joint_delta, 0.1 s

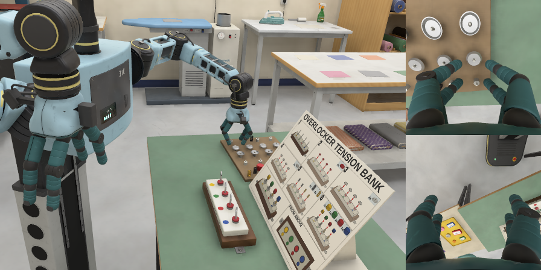R joints 47 128 -19 123 -49 102 106, 260 -397 348, 0 0 -100, 0 100 0, 112, tips 19 -66 131, 19 66 131, -19 66 131, -19 -66 131. L joints 72 91 -89 112 -96 74 -134, 375 426 46, 0 0 -100, -92 -40 0, 36, tips 19 27 131, 19 -26 131, -19 -26 131, -19 26 131. Torso joints 731. Base. Camera 578 -807 660, -23 87 -44, 96 28 5

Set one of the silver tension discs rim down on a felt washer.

L498499498499499496500499t500500500i500500500m500500500r500501500 B500500500
